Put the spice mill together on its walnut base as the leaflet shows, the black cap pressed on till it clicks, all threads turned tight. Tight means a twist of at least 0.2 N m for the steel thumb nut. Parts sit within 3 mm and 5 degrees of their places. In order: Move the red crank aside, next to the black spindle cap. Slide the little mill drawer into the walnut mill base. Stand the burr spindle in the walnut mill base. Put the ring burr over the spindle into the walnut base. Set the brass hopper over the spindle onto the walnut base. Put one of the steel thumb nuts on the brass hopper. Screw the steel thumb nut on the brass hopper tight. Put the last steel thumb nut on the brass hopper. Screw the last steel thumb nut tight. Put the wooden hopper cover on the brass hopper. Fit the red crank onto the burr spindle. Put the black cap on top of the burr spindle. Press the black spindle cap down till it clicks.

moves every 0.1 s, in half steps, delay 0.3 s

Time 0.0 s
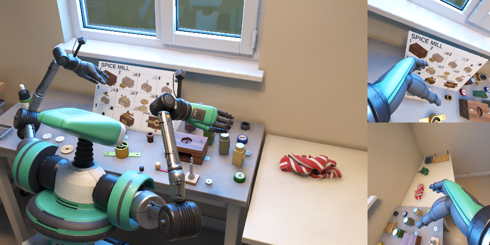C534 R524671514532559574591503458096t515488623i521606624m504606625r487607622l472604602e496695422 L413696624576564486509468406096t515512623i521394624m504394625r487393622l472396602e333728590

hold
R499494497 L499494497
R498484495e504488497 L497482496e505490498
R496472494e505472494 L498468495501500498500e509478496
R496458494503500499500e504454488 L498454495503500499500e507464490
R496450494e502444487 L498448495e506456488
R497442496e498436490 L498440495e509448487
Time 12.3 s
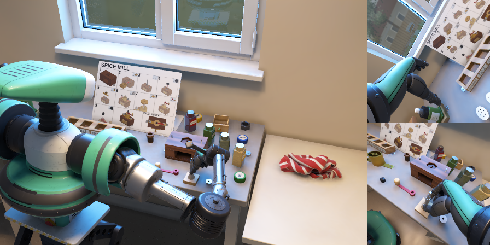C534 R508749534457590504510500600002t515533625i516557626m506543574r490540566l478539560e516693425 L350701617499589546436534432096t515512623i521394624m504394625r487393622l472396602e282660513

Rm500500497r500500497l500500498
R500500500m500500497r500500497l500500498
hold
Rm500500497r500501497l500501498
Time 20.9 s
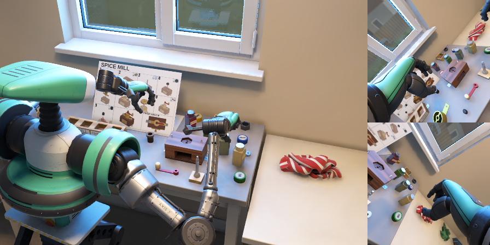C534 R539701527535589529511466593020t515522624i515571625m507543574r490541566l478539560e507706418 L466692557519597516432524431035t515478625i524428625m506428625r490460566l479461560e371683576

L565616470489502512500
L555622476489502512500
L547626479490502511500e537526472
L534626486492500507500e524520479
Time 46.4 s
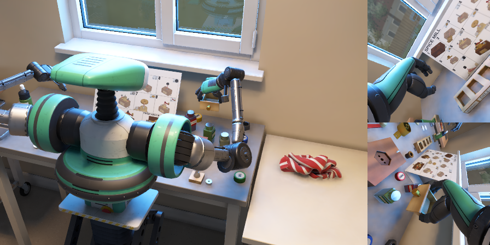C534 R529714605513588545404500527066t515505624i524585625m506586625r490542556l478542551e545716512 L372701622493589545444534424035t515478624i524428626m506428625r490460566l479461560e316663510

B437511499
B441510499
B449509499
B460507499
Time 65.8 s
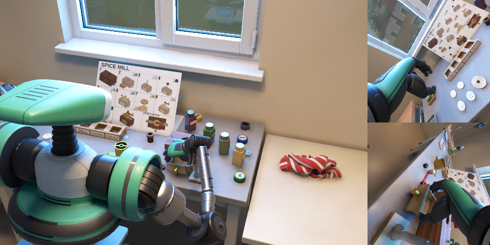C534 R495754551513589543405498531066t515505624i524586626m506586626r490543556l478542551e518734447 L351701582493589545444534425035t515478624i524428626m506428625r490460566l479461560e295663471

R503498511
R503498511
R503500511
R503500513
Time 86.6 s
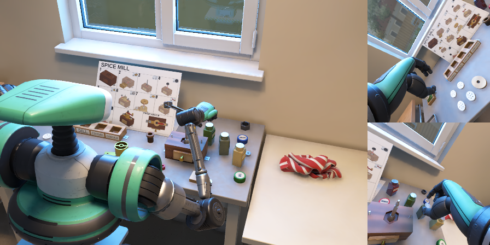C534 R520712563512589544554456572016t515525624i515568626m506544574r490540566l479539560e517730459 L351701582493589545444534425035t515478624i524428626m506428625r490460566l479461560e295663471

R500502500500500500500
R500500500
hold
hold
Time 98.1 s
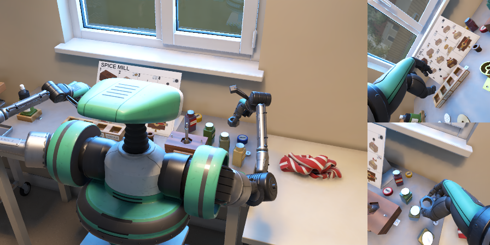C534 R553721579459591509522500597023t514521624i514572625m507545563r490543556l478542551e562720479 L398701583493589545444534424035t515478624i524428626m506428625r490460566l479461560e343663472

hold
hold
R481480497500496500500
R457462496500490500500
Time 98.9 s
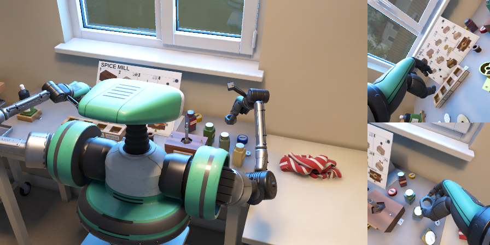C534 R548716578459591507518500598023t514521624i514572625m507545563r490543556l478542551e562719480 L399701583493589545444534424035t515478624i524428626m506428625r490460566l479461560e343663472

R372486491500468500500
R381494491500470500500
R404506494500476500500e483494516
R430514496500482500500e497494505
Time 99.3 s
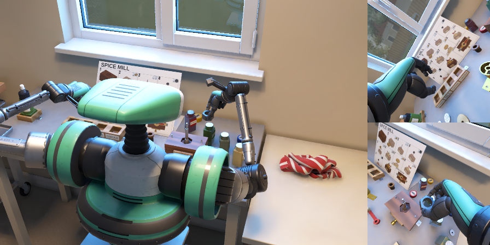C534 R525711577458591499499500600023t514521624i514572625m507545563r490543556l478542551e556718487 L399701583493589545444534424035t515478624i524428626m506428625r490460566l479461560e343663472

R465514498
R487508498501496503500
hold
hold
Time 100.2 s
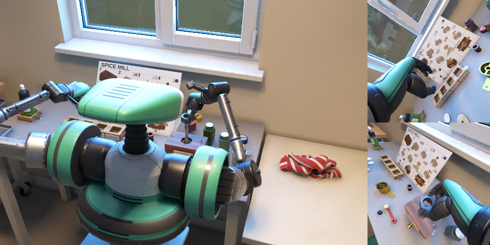C534 R503713575458591492480500598023t514521624i514572625m507545563r490543556l478542551e551718490 L399701583493589545444534424035t515478624i524428626m506428625r490460566l479461560e343663472

R498550499503504499500
R500558500
R500564500
R500562500
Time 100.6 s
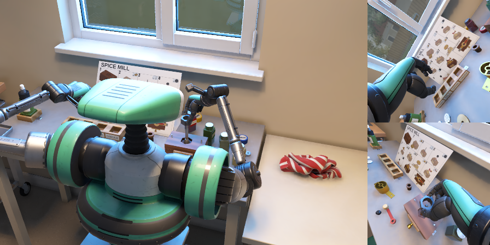C534 R503717575459591493481499598023t514521624i514572625m507545563r490543556l478542551e551720489 L399701583493589545444534424035t515478624i524428626m506428625r490460566l479461560e343663472

R500556500
R500546500
R501530498
R501512498
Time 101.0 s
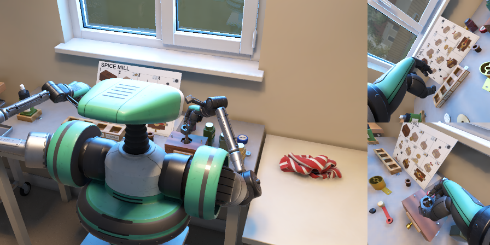C534 R503729575459591494482499598023t514521624i514572625m507545563r490543556l478542551e550725484 L399701583493589545444534424035t515478624i524428626m506428625r490460566l479461560e343663472

hold
hold
hold
hold
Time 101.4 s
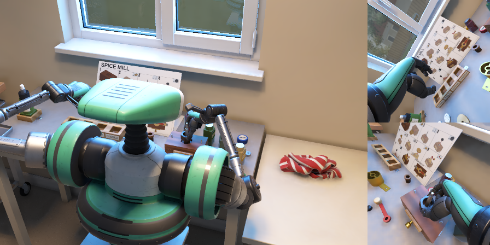C534 R503736575459591494482499598023t514521624i514572625m507545563r490543556l478542551e550728481 L399701583493589545444534424035t515478624i524428626m506428625r490460566l479461560e343663472

hold
R500498500
hold
R500500500
R500502500
R500506500498498499500
R500506500
R500506500
R500508500
R500512500
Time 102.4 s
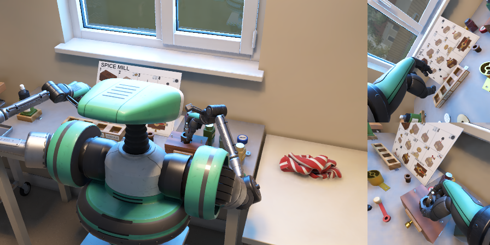C534 R503737575459591493481499598023t514521624i514572625m507545563r490543556l478542551e550728481 L399701583493589545444534424035t515478624i524428626m506428625r490460566l479461560e343663472

R502512501
R503512499
R500512500
R498508499
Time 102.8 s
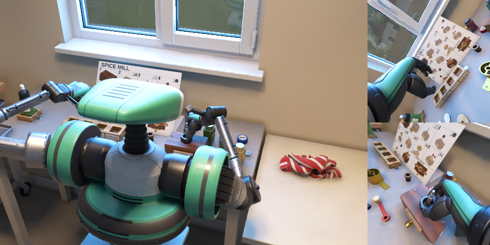C534 R503739575459591493481499598023t514521624i514572625m507545563r490543556l478542551e550728481 L399701583493589545444534424035t515478624i524428626m506428625r490460566l479461560e343663472

R498504499
R501504498
R500506500
R500506500
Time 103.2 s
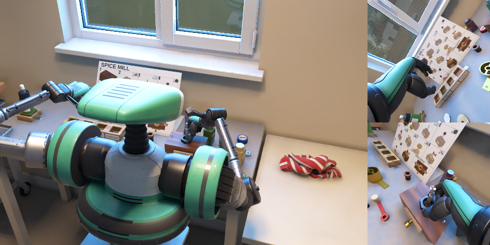C534 R503742575459591493481499598023t514520624i514572626m507545563r490543556l478542551e550729480 L399701583493589545444534424035t515478624i524428626m506428625r490460566l479461560e343663472

R500508500
hold
R500500500
hold
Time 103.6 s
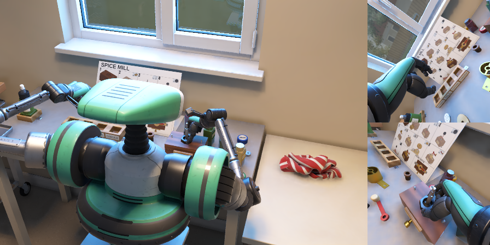C534 R503742575459591493481499598023t515521624i514572626m507545563r490543556l478542551e550729480 L399701583493589545444534425035t515478624i524428626m506428625r490460566l479461560e343663472

hold
hold
hold
hold
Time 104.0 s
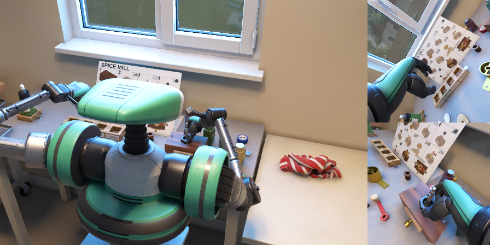C534 R503742575459591492481500598023t515521624i514572626m507545563r490543556l478542551e550729480 L399701583493589545444534424035t515478624i524428626m506428625r490460566l479461560e343663472

Rt500516497i503483496
Rt500505499i501495499
Rt500499500i500501500
Rt500498500i499501500
Rt500498500i500501500
Rt500497500i500502500
Rt500494500i500506500m500499502r500499502l500499501
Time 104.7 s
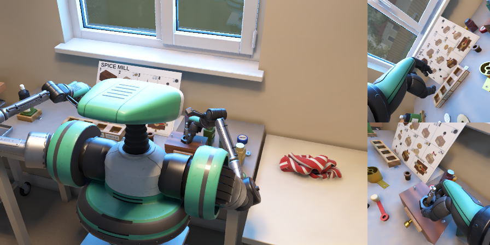C534 R503742575459591493481500598024t515520624i515574626m507545563r490543556l478542551e550729480 L399701583493589545444534424035t515478624i524428626m506428625r490460566l479461560e343663472

Rt500491500i501507499m500499506r500499504l501498503
Rt500491500i501505500m500498507l501498506
Rt500493500m500499507r500499506l500499504
R498496499m500500505
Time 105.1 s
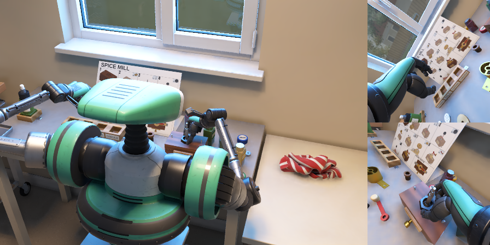C534 R503742575459591493481499598029t515517624i514577626m507545563r490542556l478542551e550729480 L399701583493589545444534424035t515478624i524428626m506428625r490460566l479461560e343663472

R499480497r500499505l500500502
R500460500t500502500m500501502r500500502
R502438501t500504500r500500502
R500426500l500500501
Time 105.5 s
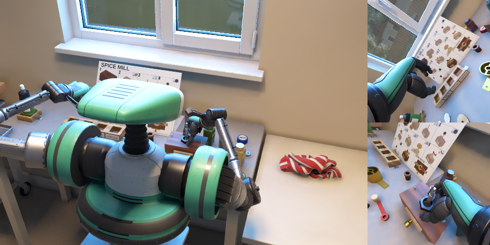C534 R503741575459591493481500598040t515508624i515582626m507543573r490541563l478540556e550729480 L399701583493589545444534424035t515478624i524428626m506428625r490460566l479461560e343663472

R499420497t500503500
R499422497l501500501
R501430498
R501446498
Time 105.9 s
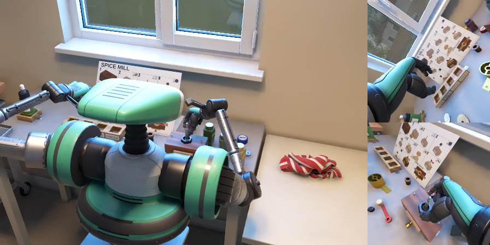C534 R503731575459591493481499598037t515511624i515582626m507544574r490540566l478540558e550725483 L399701583493589545444534424035t515478624i524428626m506428625r490460566l479461560e343663472

R500470500l500499501
hold
R500498500
hold
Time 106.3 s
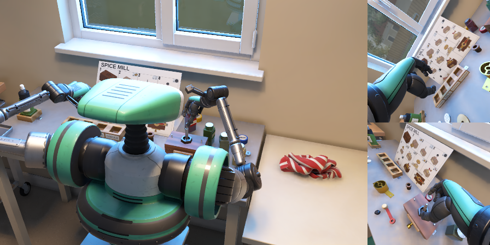C534 R503716575459591493481499598036t515512624i515582626m507544574r490540566l479540559e551720488 L399701583493589545444534424035t515478624i524428626m506428625r490460566l479461560e343663472

Lm500499500
R508488493504502497500 L510504498497498496500t500506500i500494499m500494500
R522466484511504492500 L523512494493496492500t500512500i500489499m500488500
R544444466523508482500 L543532491484494487500t500516500i500484500m500484500
R567432449533512474500 L558556487476492481500t500514500i500486500m500486500
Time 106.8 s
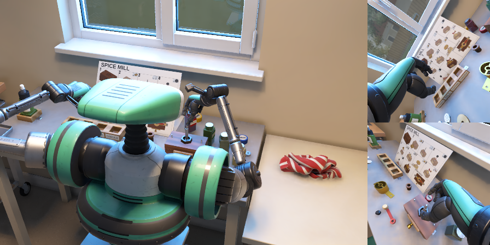C534 R503716575459591493481499598036t515512624i515582626m507544574r490540566l479539560e551719489 L399701583493589545444534424035t515478624i524428626m506428625r490460566l479461560e343663472

R587432437539514468500 L568576486468490475500i500492500
R594434431540514466500 L573586486465488471500
R597440429537516467500 L570590486460488468500
R600444428533516467500 L567594487457490466500
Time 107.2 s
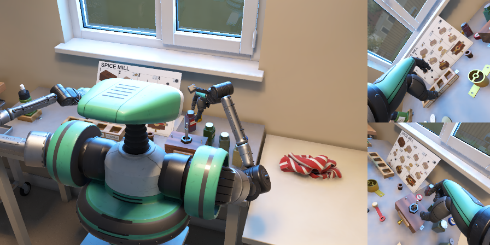C534 R514705568472595512486484598036t515512624i515582626m506544574r490540566l479539560e558719485 L408710581502594533451530418070t515495624i524410625m507410625r490460566l479461560e343665477

R602450429527514469500 L560590488458492467500
R605454428524514470500 L555582490462494469500
R606460429518514473500 L542568492468494475500
R609464428513514475500e531494408 L532558494474496480500
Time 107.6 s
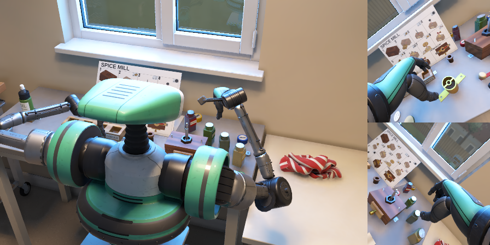C534 R534692555497593537490463592036t515512624i515582626m507544574r490540566l479539560e571718470 L423728577522597507463515408074t515498624i524409625m507408625r490460566l479461560e344671490

R609468428508514480500e519500415 L520538497484498487500
R612474427505514482500e507506420 L508522497
R614484428498514486500e500510435
R614492426493512487500e493514447 L500500500
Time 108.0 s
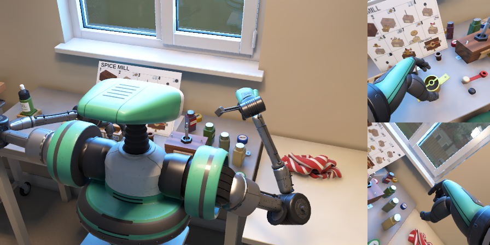C534 R556684541517586548490453588036t515512624i515582626m506544574r490540566l479539560e580717452 L432742575538592488468501405074t515498624i524409625m507408625r490460566l479461560e347677499

R614510428487512491500e488518458
R612528431484512496500
R597552442482512500500
R580574453483510502500
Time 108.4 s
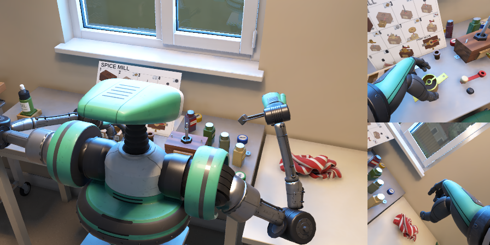C534 R575681528528584547493453588036t515512624i515582626m506544574r490540566l479539560e580719438 L432744575540591486468500405074t515498624i524409625m507408625r490460566l479461560e347678501

R552582468487506503500
R529574483493504501500
R510552494496502500500
R503530499
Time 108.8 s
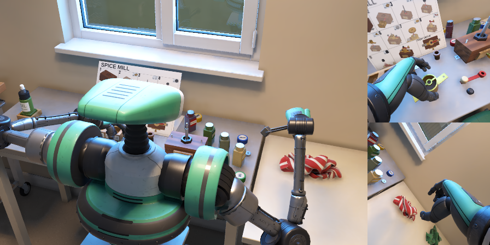C534 R595690516532588536499463593036t515512624i515582626m507544574r490540566l479539560e575725431 L432744575540591487468500405074t515498624i524409625m507408625r490460566l479461560e347678501

hold
L500500500
hold
R500500500
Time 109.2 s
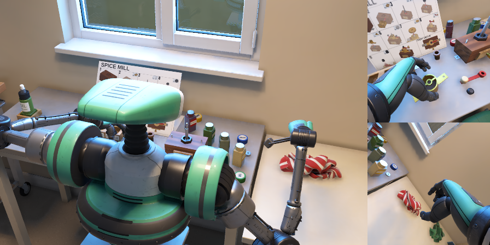C534 R599701514532589532500466594036t515512624i515582626m507544574r490540566l479539560e569731427 L432744575539591487468500405074t515498624i524409625m507408625r490460566l479461560e347678501

hold
L499504502
L495516506499498497500
L490532511499496497500
L491542509
L496542503
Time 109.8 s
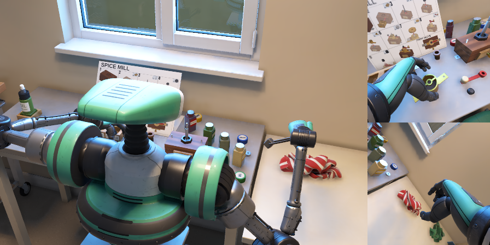C534 R599701514533589532500466594036t515512624i515582626m507544574r490540566l479539560e568731427 L432744575539591487468500405074t515498624i524409625m507408625r490460566l479461560e347678501

L500528500
L500512500
L500502500
hold
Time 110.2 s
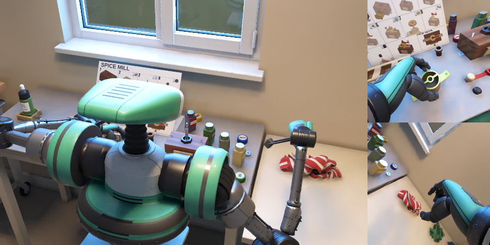C534 R599701514533589532500466594036t515512624i515582626m507544574r490540566l479539560e568731427 L431752577541590487469500405074t515498624i524409625m507408625r490460566l479461560e348680502

hold
Lt500496500i500504500m500504500
Lt500494500i500506500m500505500
Li500506500m500505500
Lt500495500i500506500m500505500
Lt500495500i500506500m500505500
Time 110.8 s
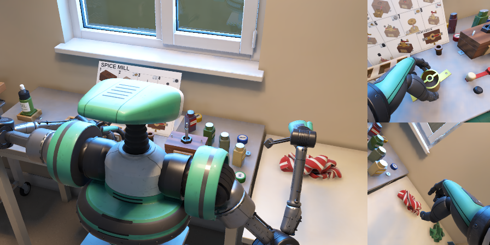C534 R599701514533589532500466594036t515512624i515582626m507544574r490540566l479539560e568731427 L431753577541590487469500405072t515497624i524410625m507409625r490460566l479461560e348681503

Lt500495500i500505500m500505500
Lt500496500i500505500m500505500
Lt500496500i499500500m500505500
Lt500499500i500501500m499500500
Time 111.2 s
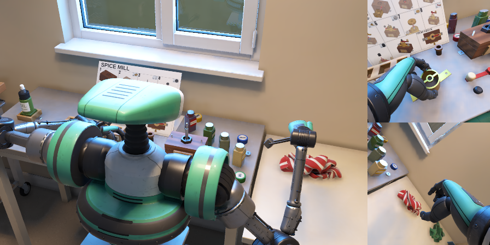C534 R599701514533589532500466594036t515512624i515582626m507544574r490540566l479539560e568731427 L431753577541590487469500405058t515490624i524418625m507416625r490460566l479461560e348681503

Lt501487499i499506500m500505499r500500499l500500499
Lt502476497i499512499m500510498r500500497l501500497
Lt502471494i499515498m500514497
Lr500500497l501499497
Lt502470493i499516497m499515496r500500497l501500497
Ll500500498
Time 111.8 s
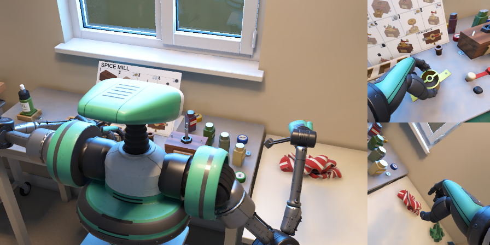C534 R599701514533589532500466594036t515512624i515582626m507544574r490540566l479539560e568731427 L431753577541590487469500405051t515487624i524421626m506420625r490460565l479461558e348681503

Lr500500497l500500498
hold
Lr499499497l500499498
L498488495
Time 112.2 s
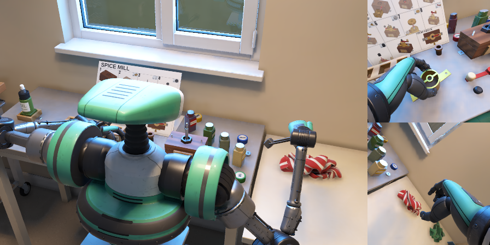C534 R599701514533589532500466594036t515512624i515582626m507544574r490540566l479539560e568731427 L431753577541590487469500405050t515486624i524421625m506420625r491460561l479461555e348680503

L498472486
L507444474r500499499l500499499
L520420461500504500500
L543408455500506500500
L567408458500510500500r500499499l500499499
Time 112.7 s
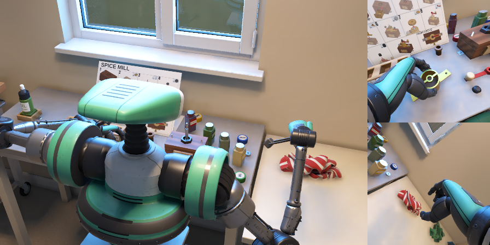C534 R599701514532589532500466594036t515512624i515582626m506544574r490540566l479539560e568731427 L431751575541590487469500405050t515486624i524421625m506420625r490459558l479460552e348679501

L586414468500512500500
L597418478500512500500
L604426486500512500500
L608432490500512500500e555534589
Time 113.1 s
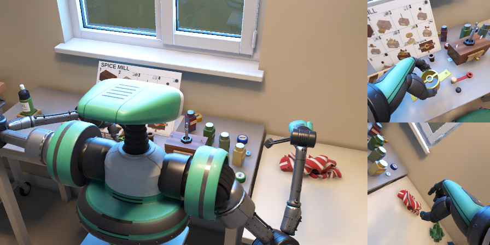C534 R599701514533589532500466594036t515512624i515582626m507544574r490540566l479539560e568731427 L439735567540591486466500406050t514486624i524421625m506420625r490458557l478459552e346676498

L612438497500512500500e571530597
L615440503502512501500e584520599
L617450508500512500500
L619454518500512500500
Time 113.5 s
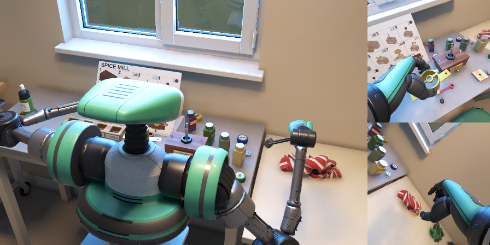C534 R599701514533589532500466594036t515512624i515582626m506544574r490540566l479539560e568731427 L456721564539591483459500409050t514486624i524421625m506420625r490458556l478458551e354682512

L614466527500512500500
L606478534503510499500
L584492538503508499500
L558504541
